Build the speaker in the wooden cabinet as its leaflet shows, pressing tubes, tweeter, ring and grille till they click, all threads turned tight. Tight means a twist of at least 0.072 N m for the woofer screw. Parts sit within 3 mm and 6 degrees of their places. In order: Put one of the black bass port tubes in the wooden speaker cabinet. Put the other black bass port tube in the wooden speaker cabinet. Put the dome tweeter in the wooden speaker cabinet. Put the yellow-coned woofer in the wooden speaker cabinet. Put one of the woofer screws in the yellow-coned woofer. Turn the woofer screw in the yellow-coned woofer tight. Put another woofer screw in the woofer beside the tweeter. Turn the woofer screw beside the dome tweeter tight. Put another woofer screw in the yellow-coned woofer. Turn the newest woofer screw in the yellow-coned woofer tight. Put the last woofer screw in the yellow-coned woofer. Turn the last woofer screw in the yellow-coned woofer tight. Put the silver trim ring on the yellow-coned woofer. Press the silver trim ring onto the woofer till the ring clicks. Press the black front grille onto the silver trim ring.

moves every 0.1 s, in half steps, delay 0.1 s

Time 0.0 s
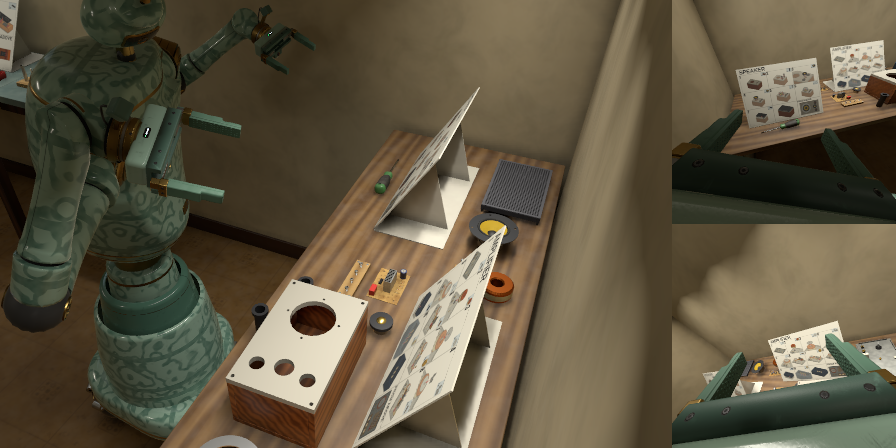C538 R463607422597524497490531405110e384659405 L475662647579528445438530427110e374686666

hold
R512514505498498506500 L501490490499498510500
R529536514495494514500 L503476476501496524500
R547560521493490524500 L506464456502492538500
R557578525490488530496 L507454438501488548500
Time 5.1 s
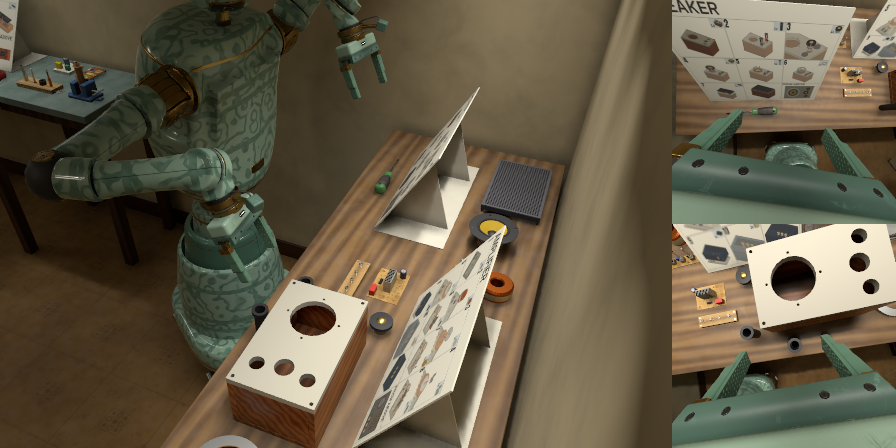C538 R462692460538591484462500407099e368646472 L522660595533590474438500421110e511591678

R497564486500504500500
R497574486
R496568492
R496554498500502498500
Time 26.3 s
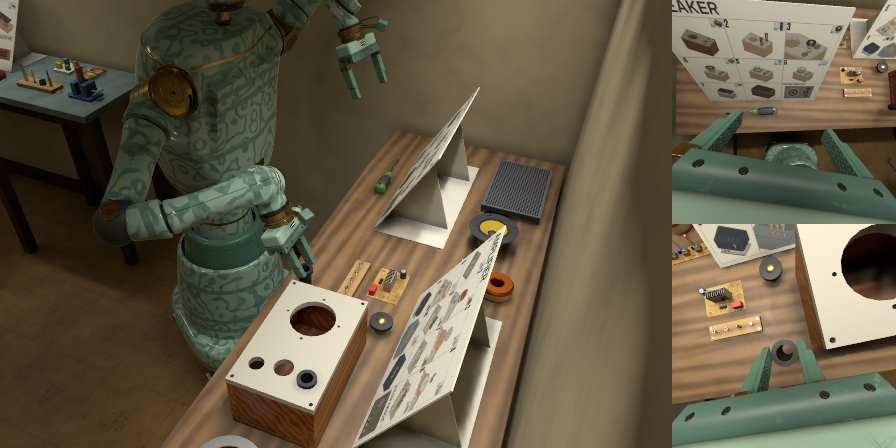C538 R484705478538591483458500409035e395668470 L522660595533590474439500421110e511591678

R498388494500516500500
R488414463500518502500e509448484
R478444429500520502500
R471472402500520500500
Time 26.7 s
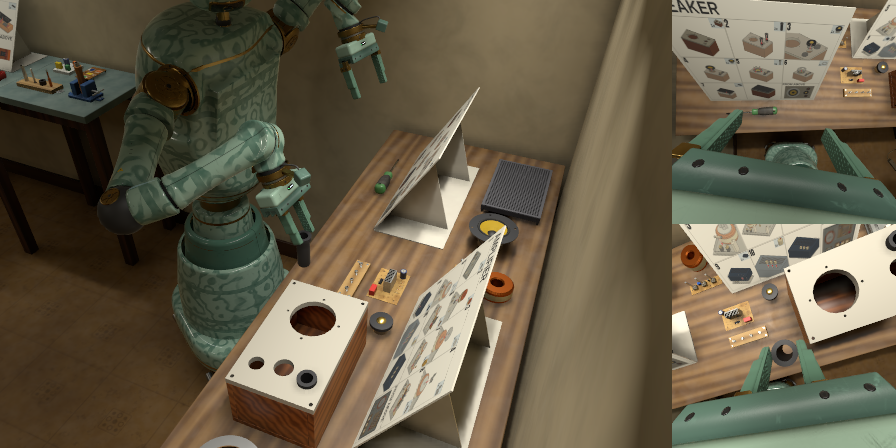C538 R482683472535591478446500416035e397658466 L523660595533591474439500421110e511591678

R466490390500520500500
R464498388498520500500
R466500388498518500500
R466500386498518500500
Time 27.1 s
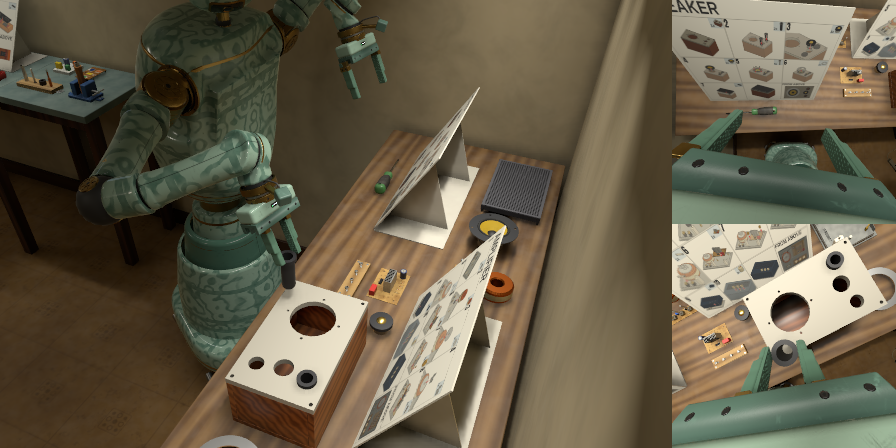C538 R475681448531591473434500424035e389654467 L522660595533590473438500421110e511591678

R464498384498520500500
R464498386498520500500
R468504392498518500500
R475518415498514500500
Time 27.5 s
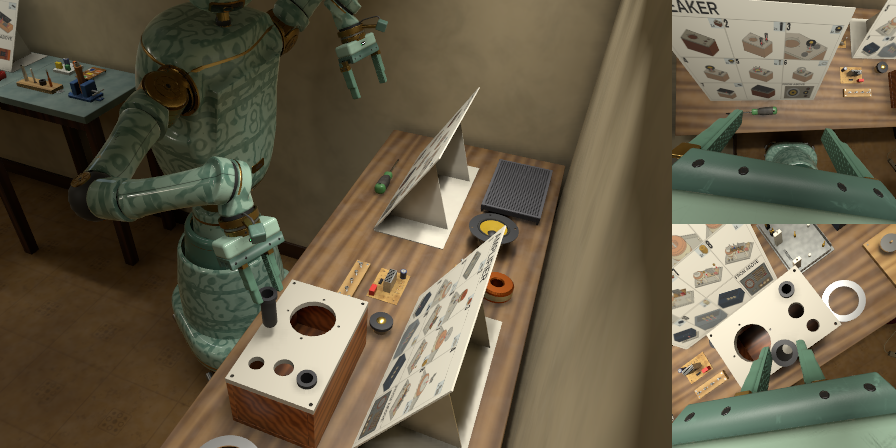C538 R467681423527591469424500435035e389653466 L522660595533590473438500421110e511591678

R481530441498510500500
R490522469
hold
hold
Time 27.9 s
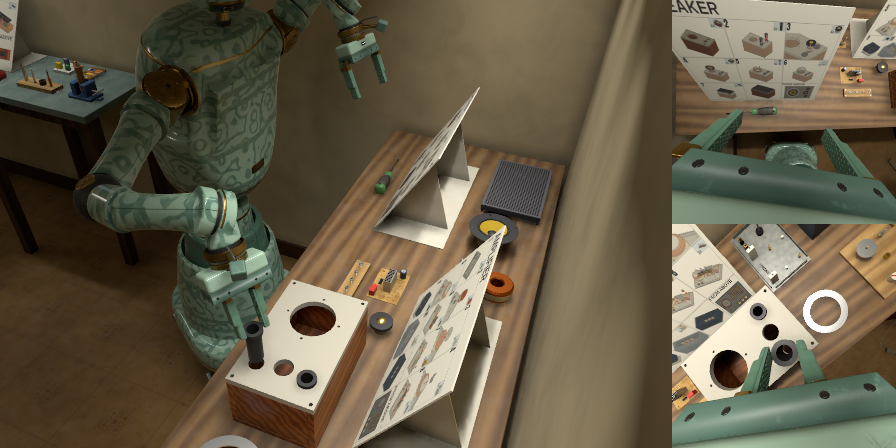C538 R464686412525591467421500439035e390654467 L522660595533591474438500421110e511591678

hold
R500500500
hold
hold
hold
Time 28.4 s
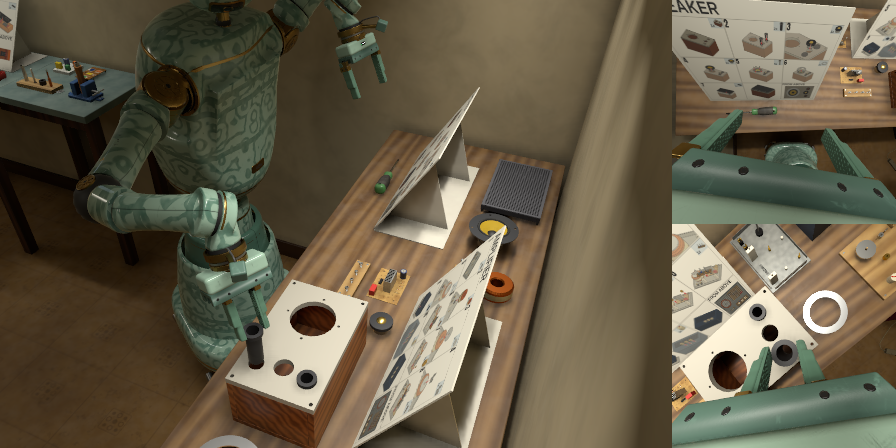C538 R464686412525591467421500439035e390654467 L522660595533591474439500421110e511591678

R500500500
R500504500
R498506500498500500500
R498506498
R498504500
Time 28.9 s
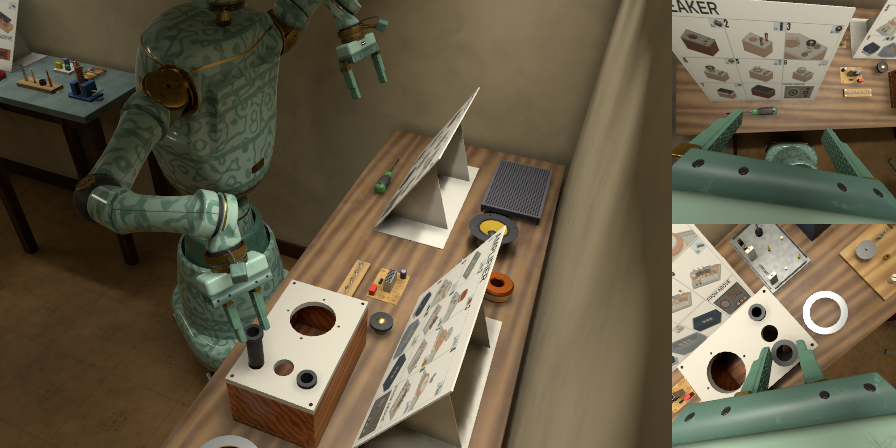C538 R464687412525591466421499439035e390654467 L522660595533591474438500421110e511591678

R500504500
R500506500
R498508500
R498506502
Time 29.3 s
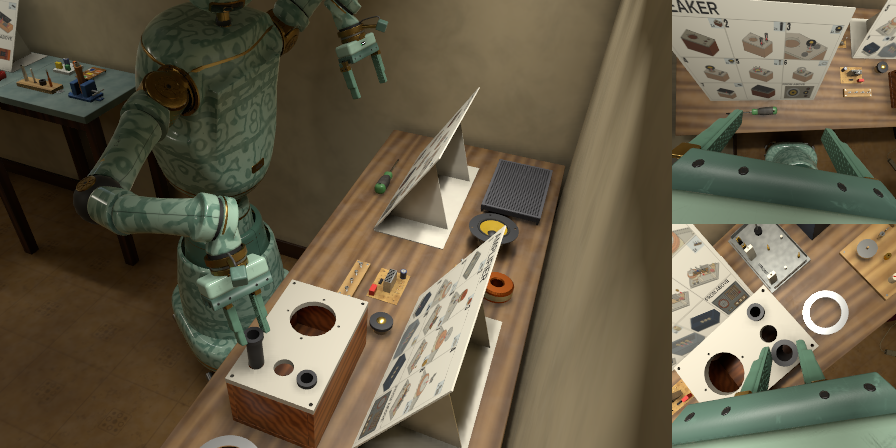C538 R464689411525591466421499439035e390655467 L522660595533591474438500421110e511591678

R498506502
R500506500
hold
hold
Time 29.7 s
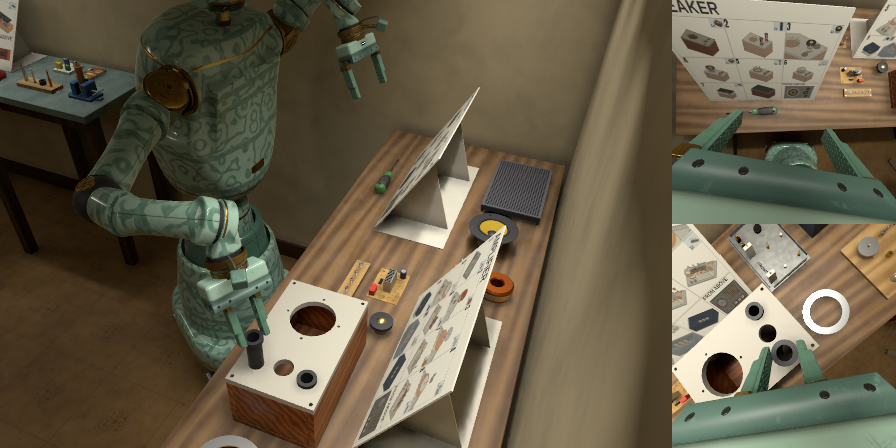C538 R464690411525591466421499439035e389655467 L522660595533591474438500421110e511591678

hold
R498514500
R498530500
R500544500
R500550502
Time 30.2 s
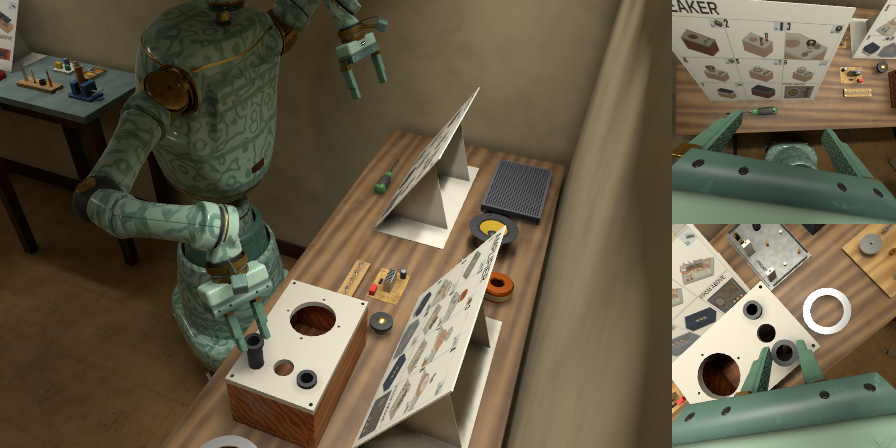C538 R464694411525591466421499439035e389657467 L522660595533591474438500421110e511591678

R498546502
R498536500
R498528500
R498520500
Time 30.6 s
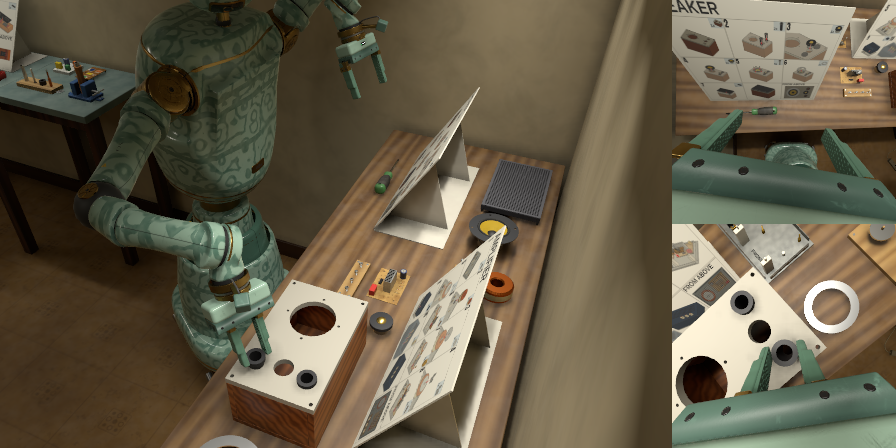C538 R464704411525591466421499439035e388660468 L522660595533591474438500421110e511591678

R500516500
R498520500
R498526500
R498532500
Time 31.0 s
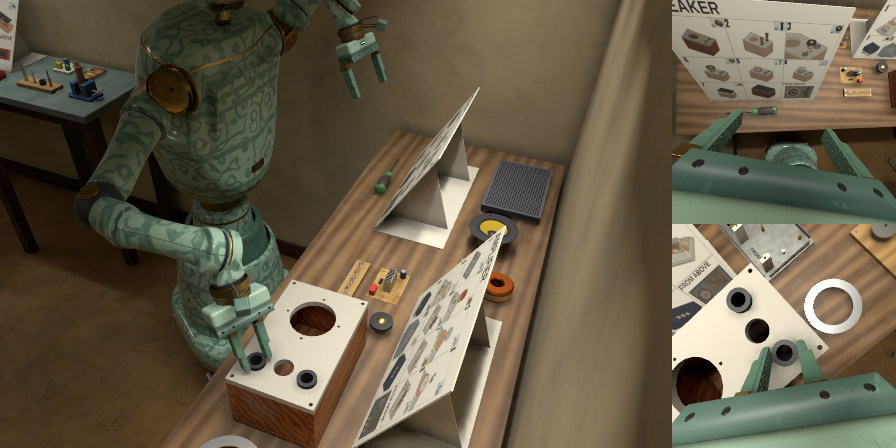C538 R464705412526590465421499439035e388660468 L522660595533590473438499421110e511591678

hold
hold
R498516500504502504513
R498504502
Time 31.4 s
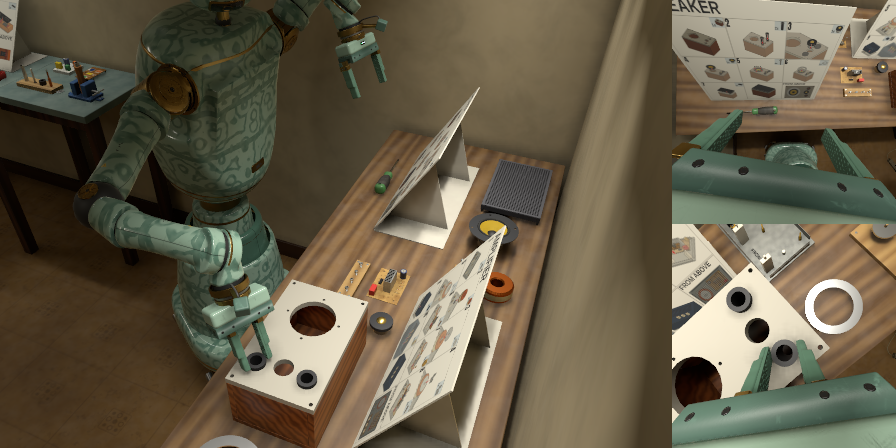C538 R464706412526590464421499439035e388660468 L522660595533590473439499421110e511591678

R500500504504500502500
R504494504
R508470504
R518450503500504500505
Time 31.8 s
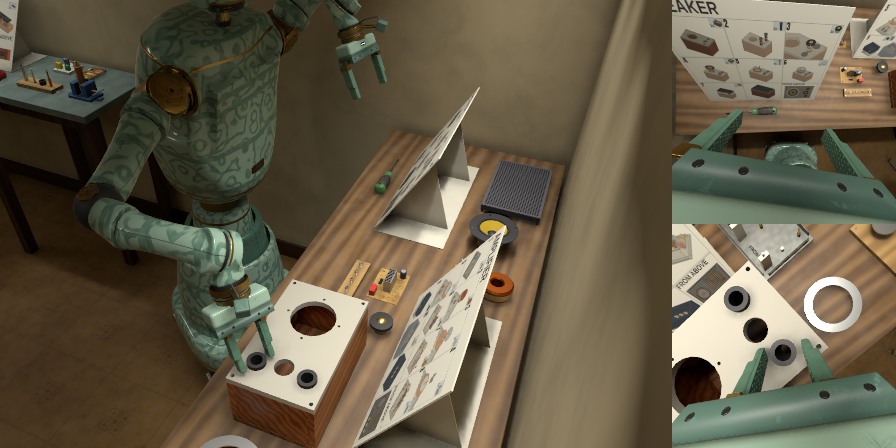C538 R464705412525591466420499439048e389660468 L523660595533591474439500421110e511591678

R552462507500508500500
R587486513500512500505
R607498516498514500500e600502497
R607500518498514498504e598484499
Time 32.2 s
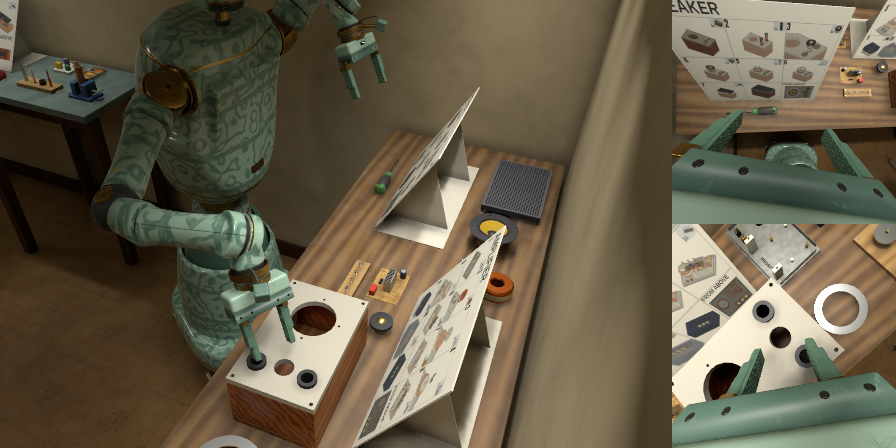C538 R478699414523591465416500445058e405661467 L522660595533591474439500421110e511591678

R605498518498514498500e600476507
R603500520498516500504e605472516
R601500527498516500500e599470521
R590500543498514498503e585472523
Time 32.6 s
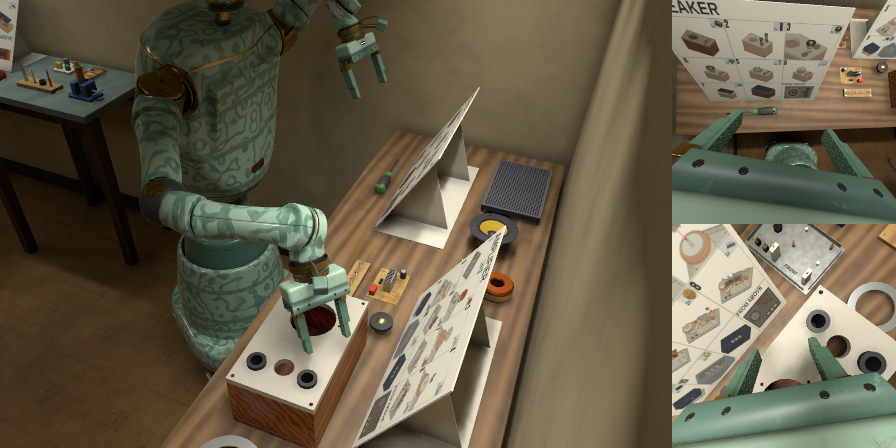C538 R501698418519590461411499455066e428655470 L522660595533590474439500421110e511591678

R568498568498514498500e553472517
R547498591498514498503e528474509
R537500600498514500500e526470509
R537500600500514500503e535468514
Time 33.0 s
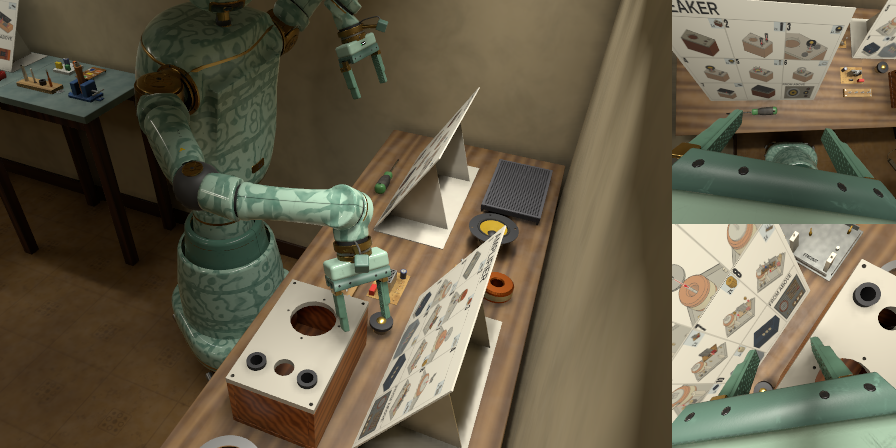C538 R515698434515589458406500465072e437648473 L522660595533590474439500421110e511591678

R537502600500514500500e543476520
R535508598500514500500e545480524
R526534575500516500500e543498526
R515566549500516502500e541518528
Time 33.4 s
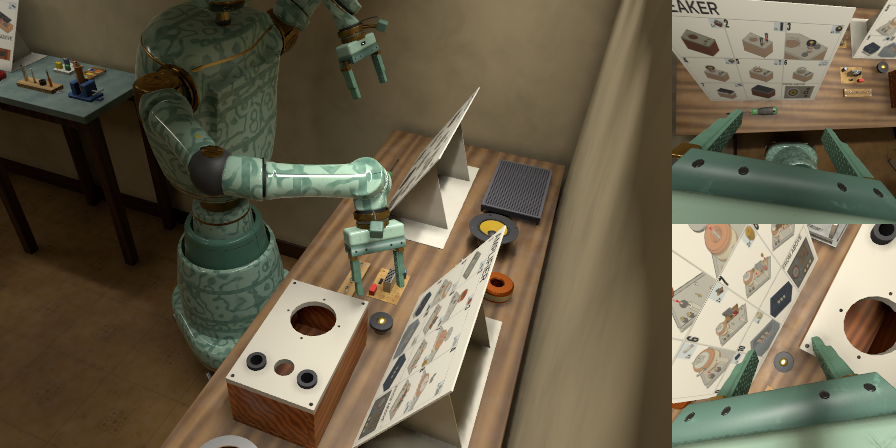C538 R523700455511589455403500476075e446645478 L522660595533591474439500421110e511591678

R507590524500516502500e533536528
R500598508500514500500
R496588500500508498500
R496570500
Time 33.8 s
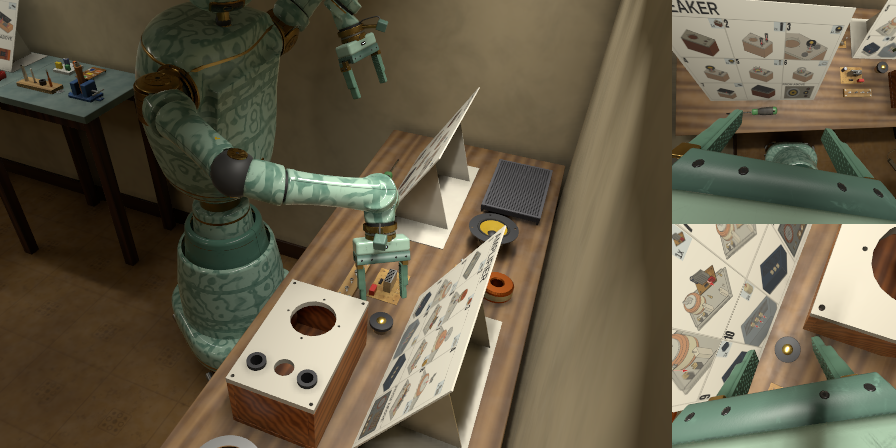C538 R524719459505589454401499487075e451654484 L523660595533591474439500421110e511591678

R498540502
R500512502500500500500
hold
hold
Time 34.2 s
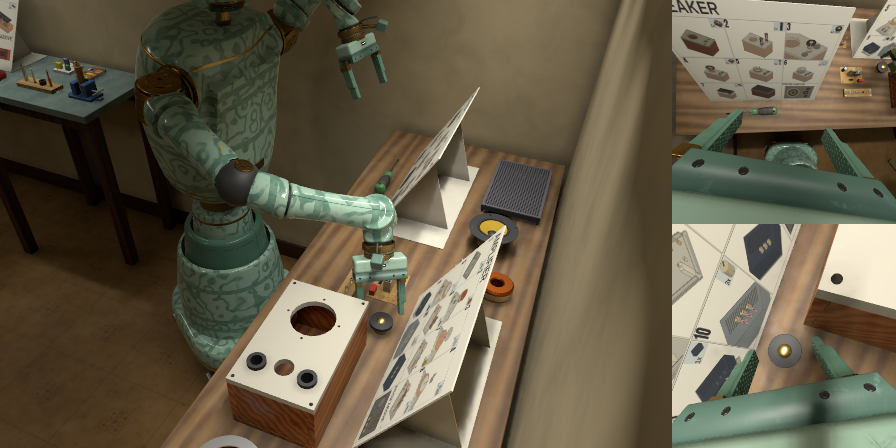C538 R524727459505589454401500488075e452657485 L523660595533591474438500421110e511591678

hold
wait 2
R500514498500500500495
R500526496500500500491
R500526498
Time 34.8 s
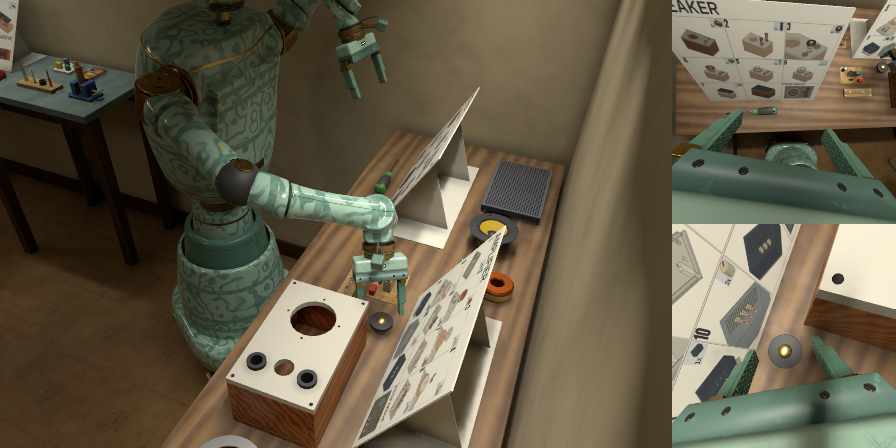C538 R524729459505589454401499488066e452659486 L522660595533591474439500421110e511591678

R502518500
R500510500
hold
hold
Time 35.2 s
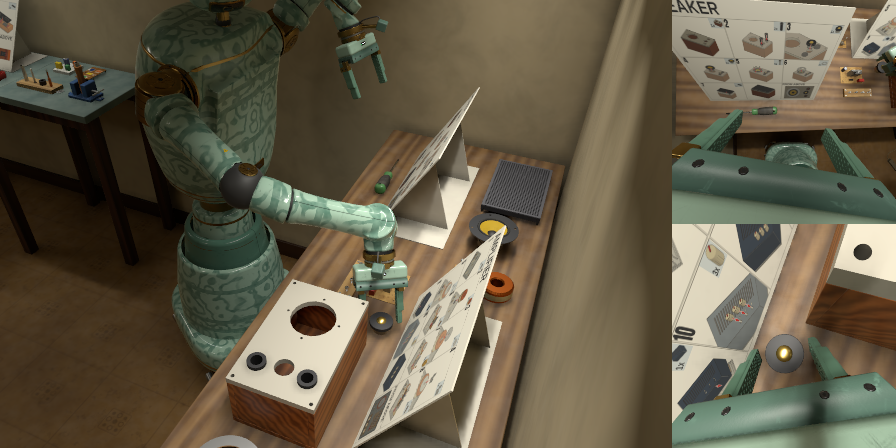C538 R525732458505589454401499488066e453661487 L523660595533591474439500421110e511591678

R500498500498500500472
hold
hold
hold
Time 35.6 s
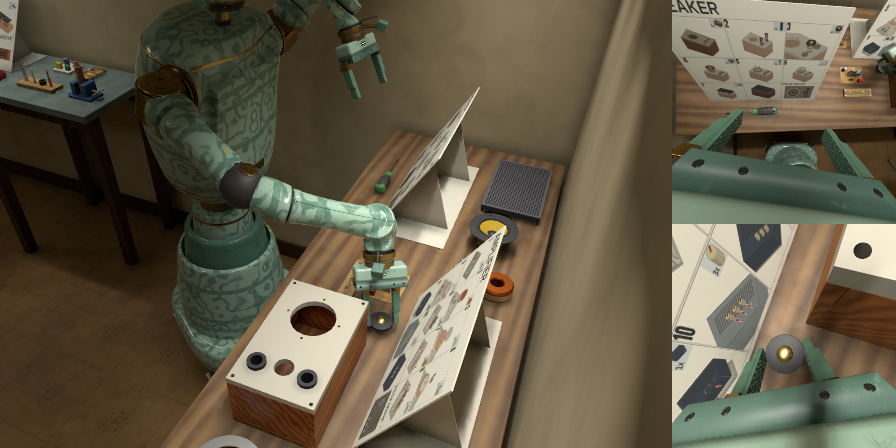C538 R525732458505588453401499488050e453661487 L523660595533591474438500421110e511591678

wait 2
R500468500
R500434500500498500500
R500408500500494500500
R500396500500488500500
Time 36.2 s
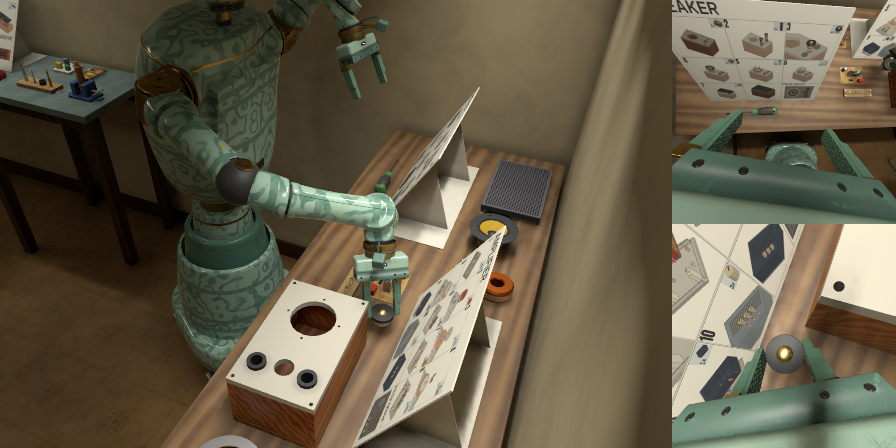C538 R525720458506588453401500486050e451654483 L523660595533591474438500421110e511591678

R502390500500486500500
R500392498500484500500
R485404483500482500500
R466424466500482500500
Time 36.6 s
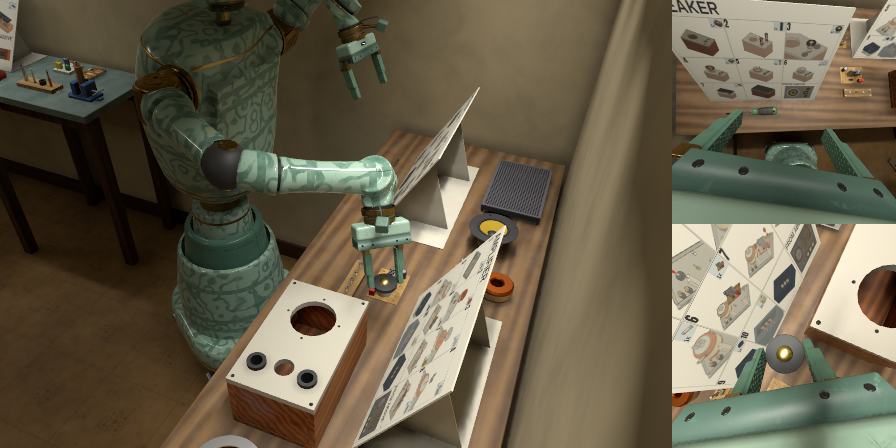C538 R524698457512588454404500474050e445641478 L523660595533591473438499421110e511591678

R445458445502484500500e434470462
R432484428500484500500e418488460
R426496424500484500500
R426496424500484500500
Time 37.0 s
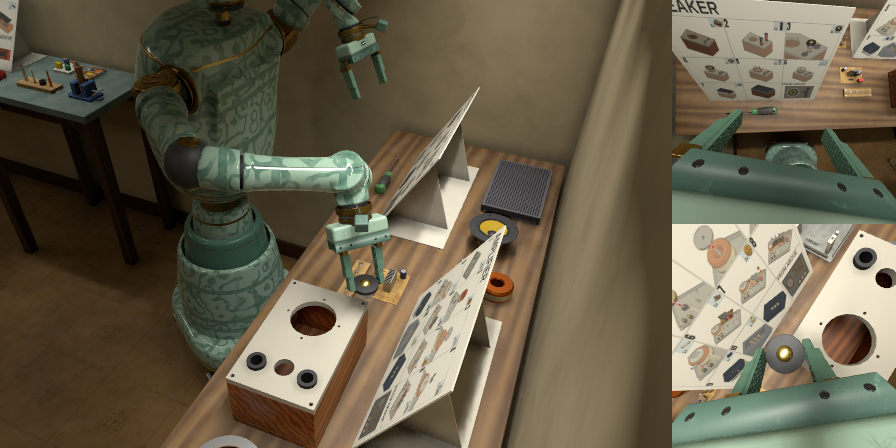C538 R510693443517588457408499462050e428638469 L522660595533591474438499421110e511591678

R426494424500484500500
R424496426500484500500
R424498424500484498500
R426498424498484498500
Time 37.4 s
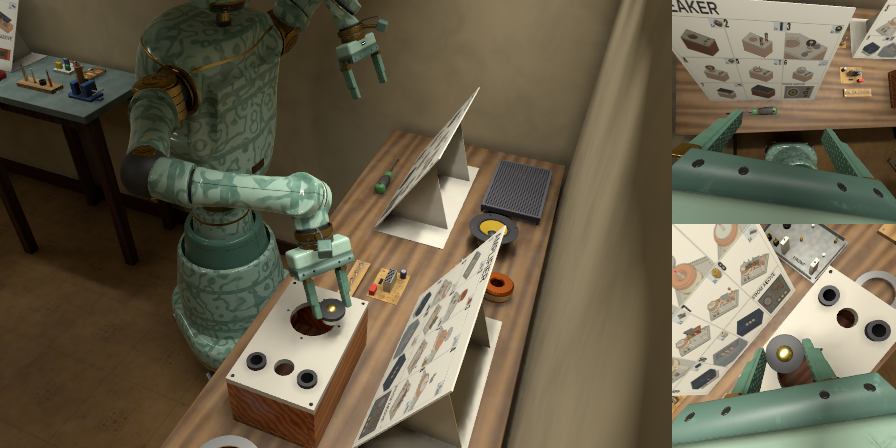C538 R493693426523589460413500450050e411640465 L523660595533591473438499421110e511591678

R426498426498486500500
R428500430500486500500
R443514445500488500500
R462528464498492500500
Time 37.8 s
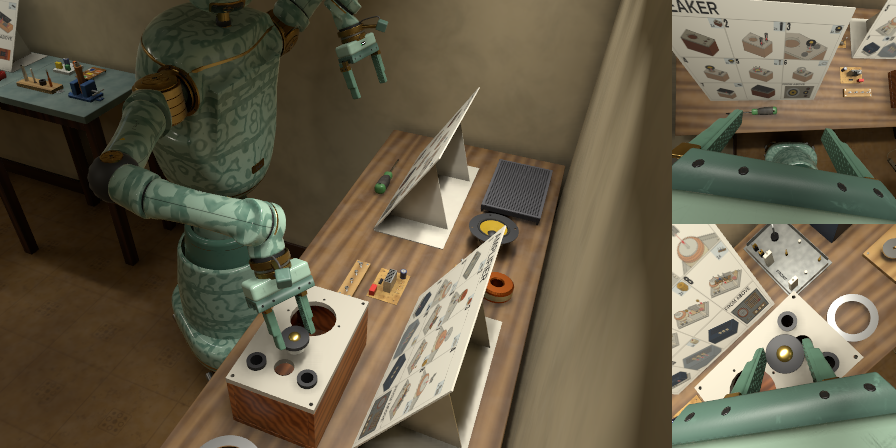C538 R478694411527589463419500441050e399641465 L522660595533590473438500421110e511591678

R481520483
R494504496
hold
hold
hold
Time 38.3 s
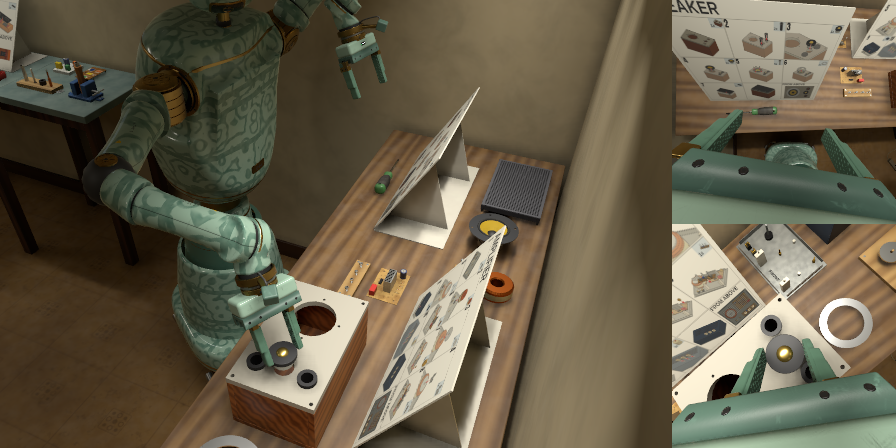C538 R476697409528588462420499440050e398642465 L522660595533591474438500421110e511591678

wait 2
R500500502
R500504500
R500508500
R500508500
R500508502
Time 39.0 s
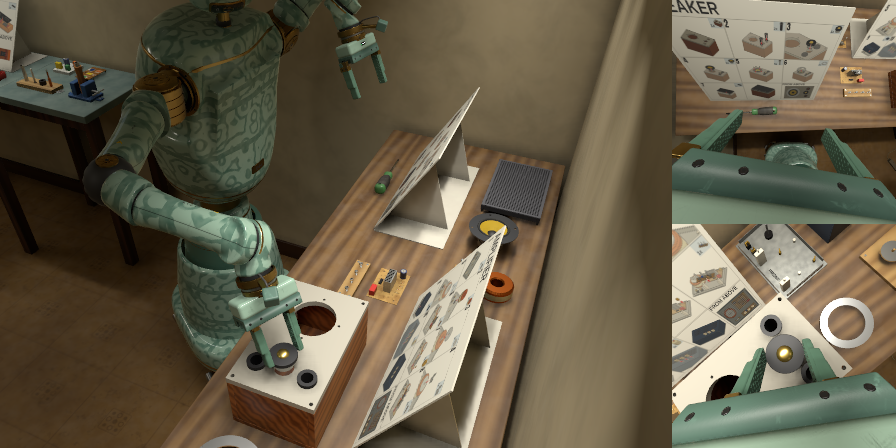C538 R476699409528588462420499440050e398643465 L522660595533591474438500421110e511591678

R500506502
R500504500
R498506500
R498506502
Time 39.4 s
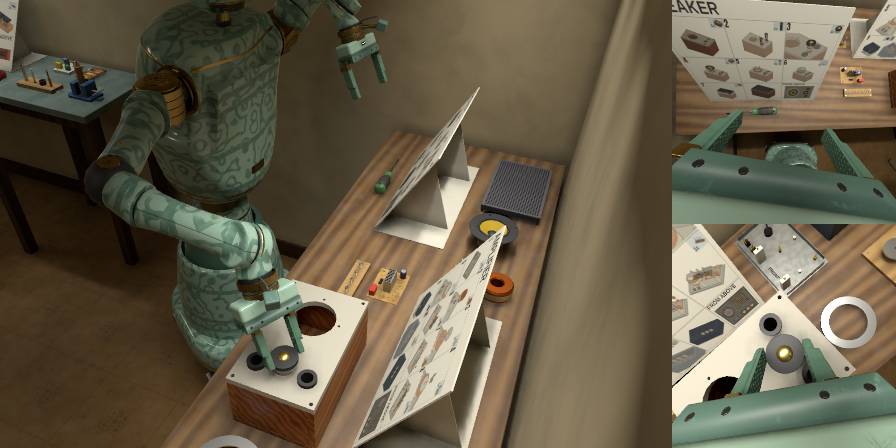C538 R476700409528588462420499440050e398644465 L522660595533591474438500421110e511591678

R498506502
R500506500
hold
hold
